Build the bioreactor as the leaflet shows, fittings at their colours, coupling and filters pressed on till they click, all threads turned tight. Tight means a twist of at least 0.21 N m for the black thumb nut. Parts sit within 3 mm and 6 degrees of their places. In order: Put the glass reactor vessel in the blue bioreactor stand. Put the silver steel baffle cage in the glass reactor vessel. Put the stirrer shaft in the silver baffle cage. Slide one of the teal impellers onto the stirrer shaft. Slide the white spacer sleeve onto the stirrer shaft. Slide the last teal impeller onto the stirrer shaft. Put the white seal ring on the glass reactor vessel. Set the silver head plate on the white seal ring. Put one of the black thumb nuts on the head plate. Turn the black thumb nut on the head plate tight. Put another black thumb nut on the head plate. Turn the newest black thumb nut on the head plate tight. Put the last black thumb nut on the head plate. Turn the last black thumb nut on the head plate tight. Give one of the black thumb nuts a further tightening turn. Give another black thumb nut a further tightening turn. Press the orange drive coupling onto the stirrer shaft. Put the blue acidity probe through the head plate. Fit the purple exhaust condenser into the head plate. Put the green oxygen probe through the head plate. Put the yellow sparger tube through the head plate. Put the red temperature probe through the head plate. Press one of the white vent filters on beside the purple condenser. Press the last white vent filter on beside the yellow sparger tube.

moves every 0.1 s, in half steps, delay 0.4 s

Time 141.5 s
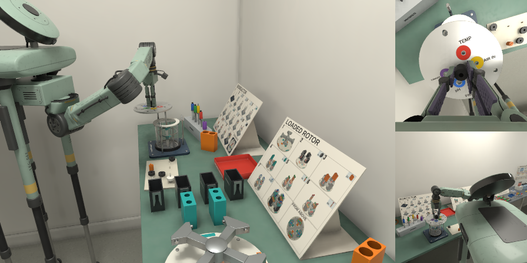C521 R447594598500600500484500401024e438556511

hold
hold
R520496498500502500500
R542498497
R562500497500504500500
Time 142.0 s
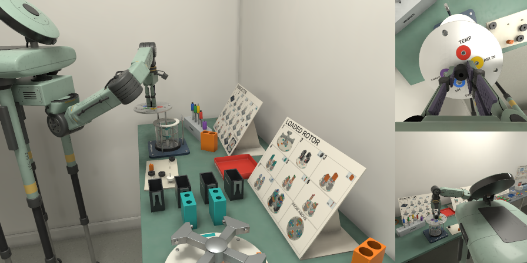C521 R447594598500600500482500402024e438556511

R566502497500504498500
R550506497
R528512498
R512512498
R502512500
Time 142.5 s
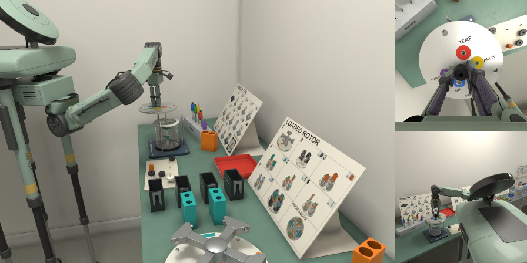C521 R454594598499600500481500402024e439557512

R498510500
R498508500
R500504498
hold
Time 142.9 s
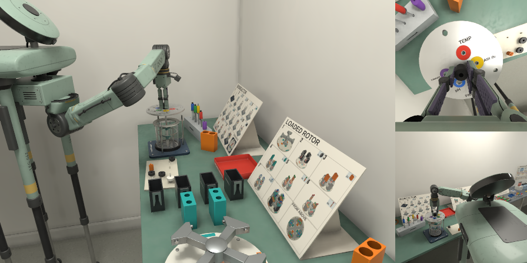C521 R462597597500600500480500402024e440559513

R500496500
hold
hold
R498504500
